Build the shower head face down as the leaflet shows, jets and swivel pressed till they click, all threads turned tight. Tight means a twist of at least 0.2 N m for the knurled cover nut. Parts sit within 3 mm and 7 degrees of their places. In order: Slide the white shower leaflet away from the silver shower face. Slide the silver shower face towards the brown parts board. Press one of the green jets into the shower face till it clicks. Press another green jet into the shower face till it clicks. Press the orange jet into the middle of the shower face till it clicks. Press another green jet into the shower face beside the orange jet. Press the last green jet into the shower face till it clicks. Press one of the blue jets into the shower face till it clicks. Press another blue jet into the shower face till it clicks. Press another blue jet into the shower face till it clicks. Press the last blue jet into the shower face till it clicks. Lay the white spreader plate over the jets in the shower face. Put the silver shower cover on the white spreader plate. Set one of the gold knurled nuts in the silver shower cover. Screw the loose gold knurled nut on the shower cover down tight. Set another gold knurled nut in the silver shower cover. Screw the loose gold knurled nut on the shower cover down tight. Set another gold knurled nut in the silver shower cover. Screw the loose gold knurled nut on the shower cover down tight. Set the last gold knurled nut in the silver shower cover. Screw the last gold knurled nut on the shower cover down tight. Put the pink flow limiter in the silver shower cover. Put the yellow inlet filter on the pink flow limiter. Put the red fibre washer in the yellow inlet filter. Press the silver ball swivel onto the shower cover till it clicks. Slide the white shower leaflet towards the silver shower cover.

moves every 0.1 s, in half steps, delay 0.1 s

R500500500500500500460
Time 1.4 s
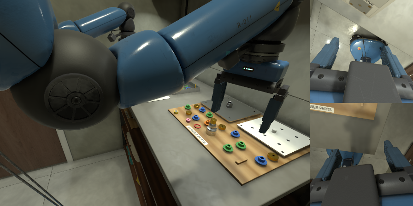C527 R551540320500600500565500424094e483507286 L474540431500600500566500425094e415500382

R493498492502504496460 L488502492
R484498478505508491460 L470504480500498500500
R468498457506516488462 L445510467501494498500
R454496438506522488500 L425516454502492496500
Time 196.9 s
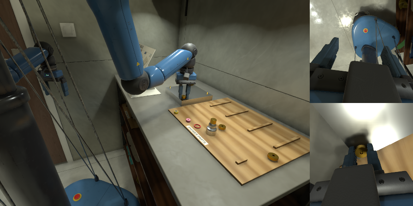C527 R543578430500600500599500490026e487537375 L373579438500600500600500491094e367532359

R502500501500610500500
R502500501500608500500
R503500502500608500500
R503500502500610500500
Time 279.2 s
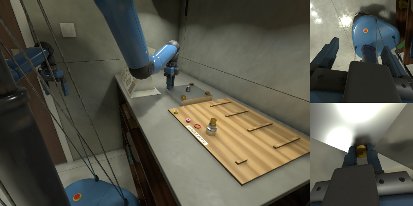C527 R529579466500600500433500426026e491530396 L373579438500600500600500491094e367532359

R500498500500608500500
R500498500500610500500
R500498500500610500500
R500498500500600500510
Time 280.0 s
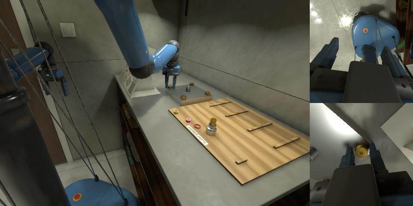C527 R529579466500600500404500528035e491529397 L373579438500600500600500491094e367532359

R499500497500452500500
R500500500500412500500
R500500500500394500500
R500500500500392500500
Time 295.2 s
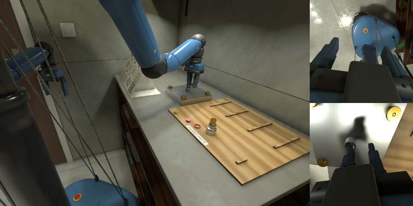C527 R556570443500600500563500423031e501530389 L373579438500600500600500491094e367532359

R474502394501516498500
R474502394502516497500
R474500394502516497500
R473500396503516495500
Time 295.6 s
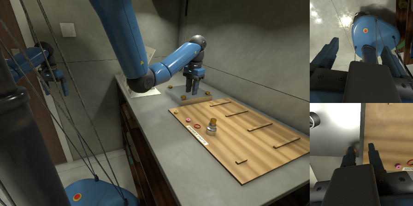C527 R551570423502600502555500416031e492536377 L373579438500600500600500491094e367532359

R473502396502516497500
R473502396499516497500
R475500397499516497500
R476502402498514499500
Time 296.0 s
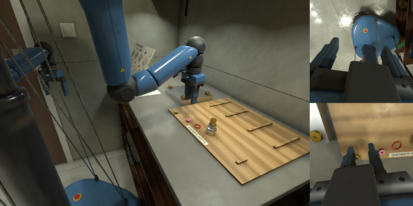C527 R545570400506600503544501410031e478539364 L373579438500600500600500491094e367532359

R481506424497510501500
R489508450496508502500
R496506476
hold
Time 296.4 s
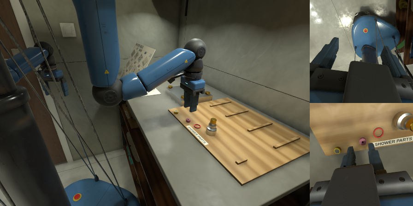C527 R542571385505600502537500407031e468540358 L373579438500600500600500491094e367532359

hold
hold
hold
R498502499
R498516499501500503500
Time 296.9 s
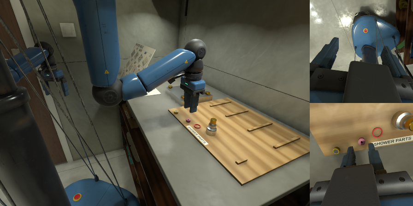C527 R542571385505600501537499407031e468540359 L373579438500600500600500491094e367532359

R498534499500500504500
R498546499498500506500
R498550499498500506500
R500540500498500503500
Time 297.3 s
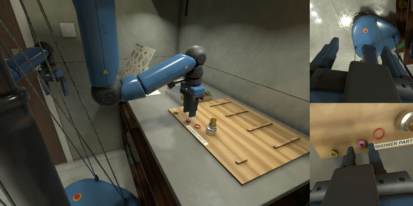C527 R541578385502600501537500407031e468540358 L373579438500600500600500491094e367532359

R500524500
R500510500
hold
hold
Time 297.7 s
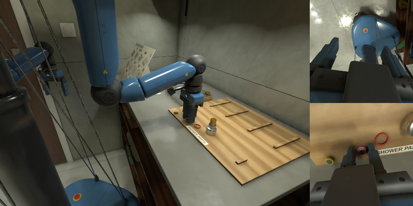C527 R541584385500600500537500407031e467540358 L373579438500600500600500491094e367532359

R500500500500500500486
hold
hold
hold
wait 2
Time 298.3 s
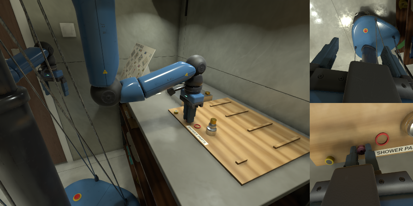C527 R541584385500600500537500407019e467540358 L373579438500600500600500491094e367532359

R500498500
R500488500500500500497
R500476500
R500466500
R502460504501500498500
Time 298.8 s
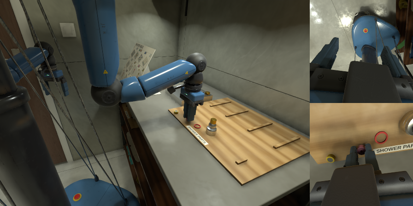C527 R541581385500600500537500407019e468540358 L373579438500600500600500491094e367532359

R507448526505500492500
R513440551506500487500
R516454576506500490500
R519474597
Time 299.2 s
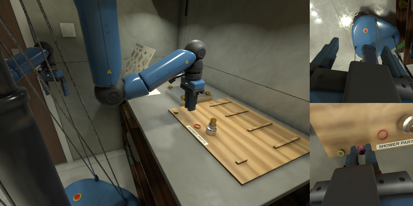C527 R543569393507600503537500407019e473540360 L373579438500600500600500491094e367532359

R521488605503500499500
R522492608
R520494607502500504500
R518492606501500506500
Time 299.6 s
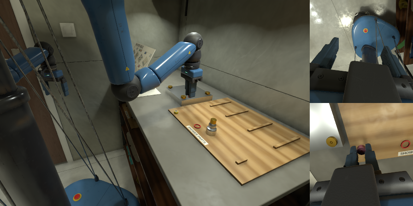C527 R547566413508600505537501407019e482539368 L373579438500600500600500491094e367532359

R518492603498500506500
R518492603496500507500
R518492603495500508500
R518492599495500508500
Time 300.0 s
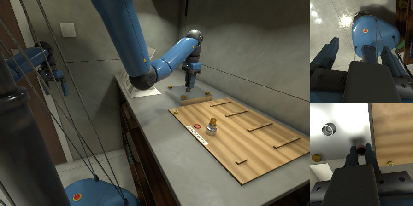C527 R551565437504600503537501407019e495533383 L373579438500600500600500491094e367532359

R515494578
R509494553
R504496524
R501498506
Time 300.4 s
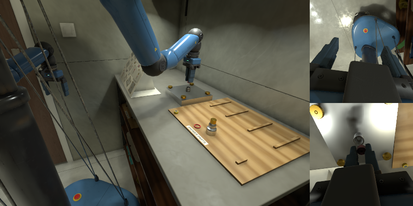C527 R554563454500600500537500407019e504525396 L373579438500600500600500491094e367532359

hold
hold
hold
hold
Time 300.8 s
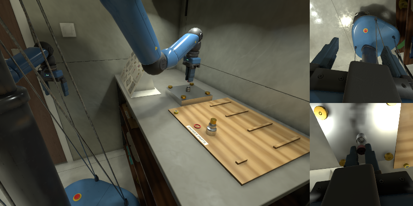C527 R554563455500600500537500407019e504525397 L373579438500600500600500491094e367532359

R500500500
R500500500
hold
R500500500
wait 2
R500516500
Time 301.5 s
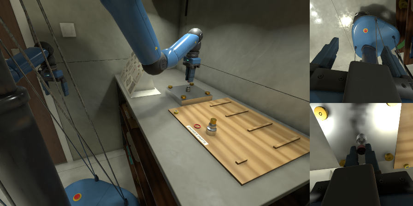C527 R555564455500600500537500407019e504525397 L373579438500600500600500491094e367532359

R500530500
R499534497
R498528499
R500520500
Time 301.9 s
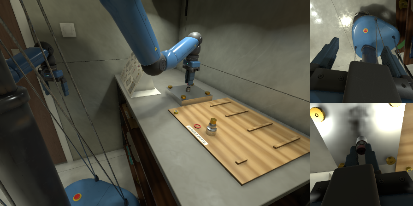C527 R555569455500600500537500407019e503526396 L373579438500600500600500491094e367532359

R500512500
R500510500
R500508500
R500504500
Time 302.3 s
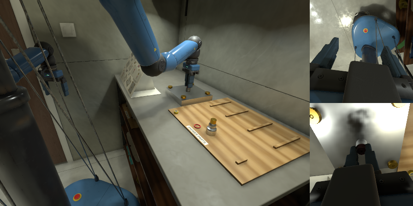C527 R555573455500600500537500407019e503526395 L373579438500600500600500491094e367532359

hold
hold
R500500500500500500509
hold
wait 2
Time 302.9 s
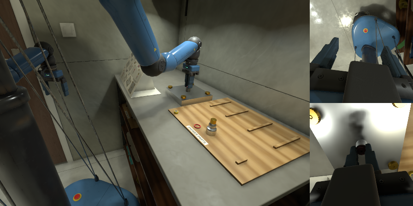C527 R555573455500600500537500407028e503526395 L373579438500600500600500491094e367532359

hold
hold
R500492500
R500476500
R492474483500500500503
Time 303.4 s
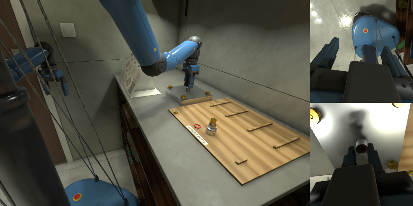C527 R555572455500600500537500407028e503526396 L373579438500600500600500491094e367532359

R477488450
R465498424
R459500411
R459502408501500498500
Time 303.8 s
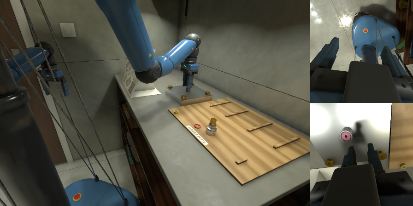C527 R548569440500600501537501407031e495533385 L373579438500600500600500491094e367532359

R458502410503500495500
R459502411503500495500
R460502409503500495500
R460502409
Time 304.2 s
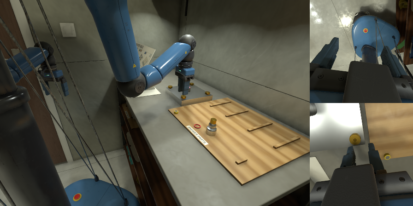C527 R540569423503600503537502407031e485538372 L373579438500600500600500491094e367532359

R461502412499500497500
R466504427
R475508446497500501500
R486508470498500503500
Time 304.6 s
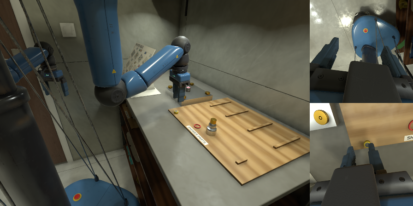C527 R531570404505600504537502407031e468540357 L373579438500600500600500491094e367532359

R496504488
hold
hold
hold
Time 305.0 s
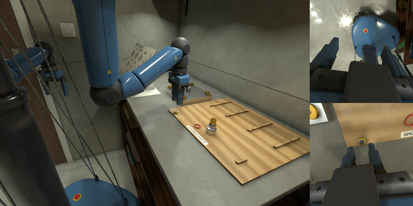C527 R531571402504600503537502407031e467540357 L373579438500600500600500491094e367532359

R498518499497500501500
R498538499495500504500
R497550501497500505500
R499554502497500505500
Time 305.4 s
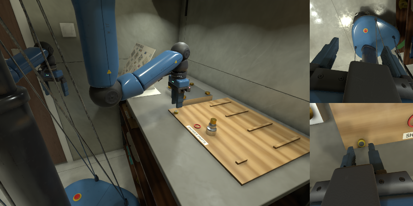C527 R531578402502600501537500407031e467540356 L373579438500600500600500491094e367532359

R498544499
R500526500
R498512499
hold
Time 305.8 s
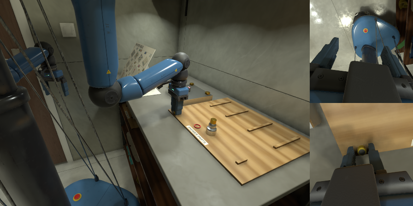C527 R530585402500600500537500407031e466540356 L373579438500600500600500491094e367532359

hold
hold
R502498501500500500486
hold
R500500500
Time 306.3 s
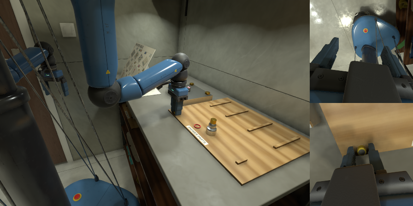C527 R530585402500600500537500407031e466540356 L373579438500600500600500491094e367532359

hold
hold
hold
R500498500500500500497
R500488500
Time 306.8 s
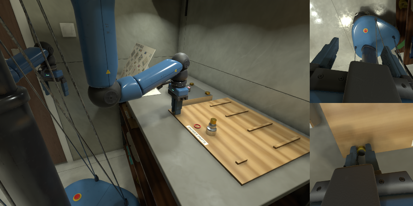C527 R530585402500600500537500407019e466540356 L373579438500600500600500491094e367532359

R500476500
R500468500
R502460504
R512446522505500496500
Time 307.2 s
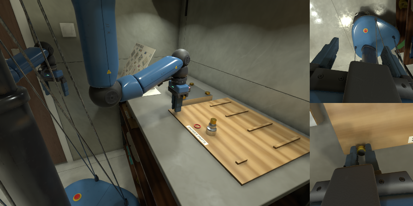C527 R530580402501600500537500407019e467540357 L373579438500600500600500491094e367532359

R523440545509500489500
R534454571508500491500
R541472589505500496500
R545484597500500500500
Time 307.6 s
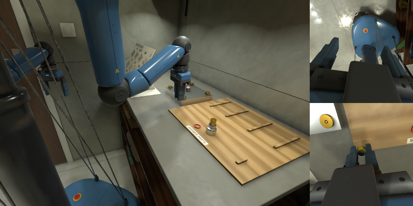C527 R536568414506600505537503407019e478539365 L373579438500600500600500491094e367532359

R545490597498500503500
R544490596497500505500
R543490593497500505500
R541490592496500507500
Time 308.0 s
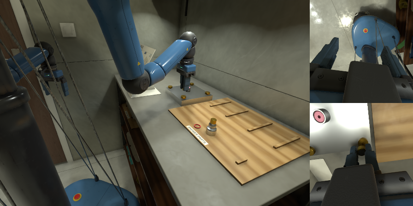C527 R545566433504600503537502407019e490536378 L373579438500600500600500491094e367532359

R539490588496500507500
R532492570
R522494547500500500500
R509496523
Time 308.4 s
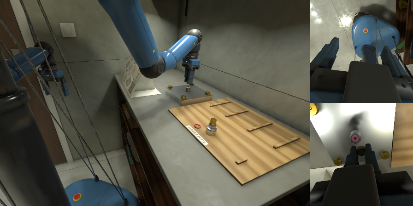C527 R554564453500600500537500407019e503526396 L373579438500600500600500491094e367532359

hold
R499500497
hold
R500504500
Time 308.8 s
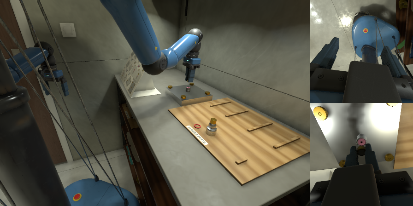C527 R555564455500600500537500407019e504525397 L373579438500600500600500491094e367532359

R500516500
R500530500
R501534498
R501530498
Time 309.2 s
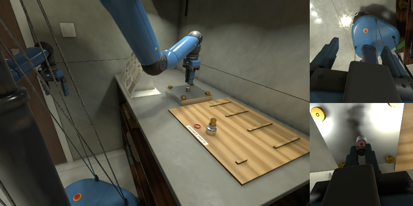C527 R555569455500600500537500407019e503526396 L373579438500600500600500491094e367532359

R500520500
R500512500
R500506500
hold
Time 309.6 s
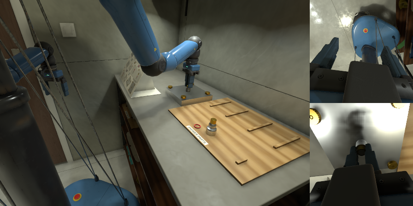C527 R555573455500600500537500407019e503526396 L373579438500600500600500491094e367532359

hold
R500502500500500500509
hold
hold
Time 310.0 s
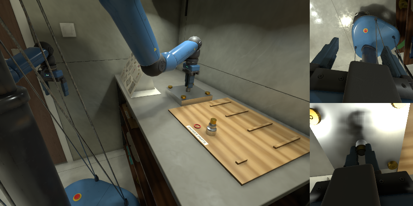C527 R555573455500600500537500407022e503526396 L373579438500600500600500491094e367532359

hold
R500496500
R500478500
R499464494500500500511
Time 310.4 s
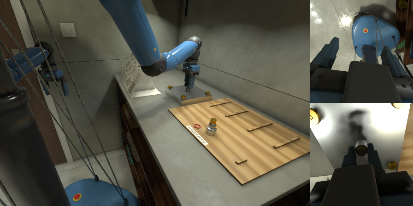C527 R555572455500600500537500407028e503526395 L373579438500600500600500491094e367532359

R496474465500502500500
R494492430500506500500
R494500409499510502500
R494500401500510500500
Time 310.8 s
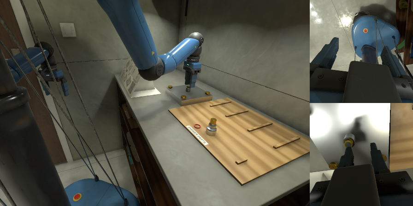C527 R554568442500600500533500406039e499531388 L373579438500600500600500491094e367532359

R495500400502508497500
R495500400504510493500
R494500401504510493500
R494502401502510494500
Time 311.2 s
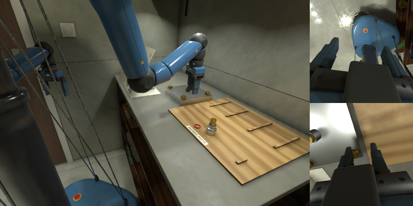C527 R553568420504600504526503403039e490537373 L373579438500600500600500491094e367532359

R495502402500510496500
R494500401500508496500
R495500400499508497500
R495500400498510496500
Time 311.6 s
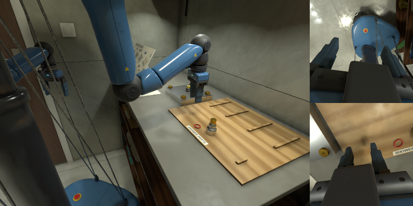C527 R551568400507600504520503402039e482539365 L373579438500600500600500491094e367532359

R495502402497510498500
R494504409497510501500
R495512433497508505500
R496520457496504507500
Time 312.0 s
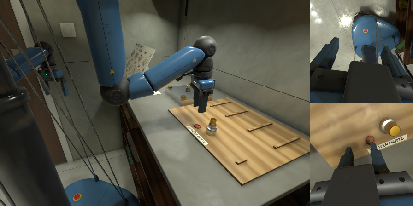C527 R550568380508600503513502401039e474540360 L373579438500600500600500491094e367532359

R498514480
R500504496
R502500501499500502500
R500500500
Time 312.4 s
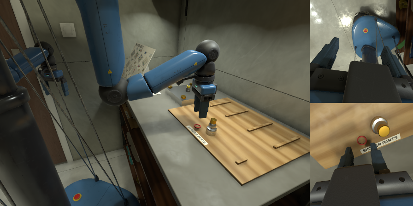C527 R550571376505600501512501401039e473540360 L373579438500600500600500491094e367532359

hold
hold
hold
R500518500499500502500
R500540500498500503500
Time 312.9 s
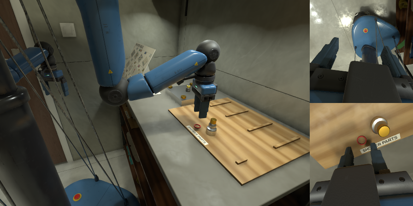C527 R550571376504600501512500401039e473540360 L373579438500600500600500491094e367532359

R498554499498500506500
R498558499498500506500
R498546499
R497528501
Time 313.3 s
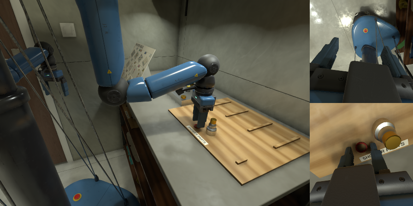C527 R549583376500600500512500401039e473540360 L373579438500600500600500491094e367532359

R497512501
hold
hold
hold
R500500500502500501486
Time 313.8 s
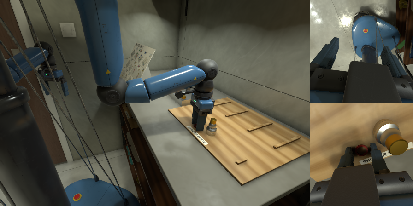C527 R549586376500600500512500401039e472540360 L373579438500600500600500491094e367532359

hold
hold
hold
hold
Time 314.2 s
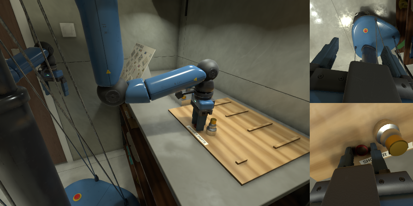C527 R549586376500600500512500401038e472540360 L373579438500600500600500491094e367532359

hold
R501498498
R501488498500500500497
R500476500
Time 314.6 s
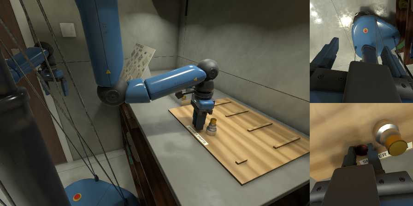C527 R549585376500600500512500401027e472540360 L373579438500600500600500491094e367532359

R500466500
R500460504
R502446523502498494500
R507436545503496488500
